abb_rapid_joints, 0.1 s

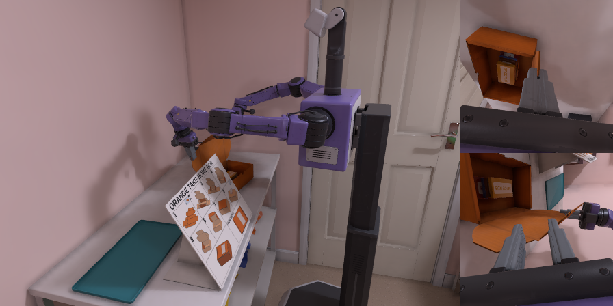R joints 105 43 53 65 23 -91 9, 582 -184 251, -15 87 -47, -16 45 88, 34. L joints 97 24 74 56 -31 -95 -35, 626 131 195, -9 -28 -95, 100 -5 -8, 2. Torso joints 837. Base. Camera -133 1180 671, 45 -83 -34, -89 -46 -4
T_ROB_R: MoveAbsJ [105.0,42.7,53.4,65.5,23.5,-91.0,8.5], vmax, fine, tool0;
T_ROB_R: g_MoveTo 34.0;
T_ROB_L: MoveAbsJ [97.4,23.8,73.8,56.5,-31.1,-95.0,-35.4], vmax, fine, tool0;
T_ROB_L: g_MoveTo 1.7;
Set_torso [837.0];
Set_base [0.0,0.0,0.0];

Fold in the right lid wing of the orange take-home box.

T_ROB_R: MoveAbsJ [105.2,39.4,53.8,61.3,20.9,-96.0,4.1], vmax, fine, tool0;
T_ROB_L: MoveAbsJ [97.2,23.8,73.8,56.2,-30.9,-95.1,-35.6], vmax, fine, tool0;
T_ROB_L: g_MoveTo 0.0;
